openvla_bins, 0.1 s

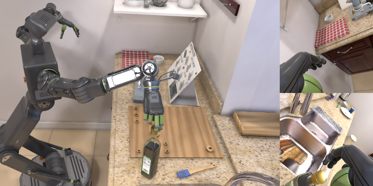R 63 124 1073, -6 82 57, 17 57 -80, 49, tips 15 14 125, 23 79 126, 6 79 126, -10 40 66, -21 40 59. L -499 -404 1881, -6 82 57, -91 18 -36, 96, tips 15 12 123, 21 -106 124, 4 -106 125, -13 -107 122, -28 -104 102. Base. Camera 1022, 7 -82 -57

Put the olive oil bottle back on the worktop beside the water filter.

127 136 133 128 127 129 106 128 129 128 128 127 128 128 127 128 128 128 128 128 128 128 128 128 128 128 128 128 255 128 128 128 128 128 128 128 128 128 128 128 128 128 128 128 128 128 128
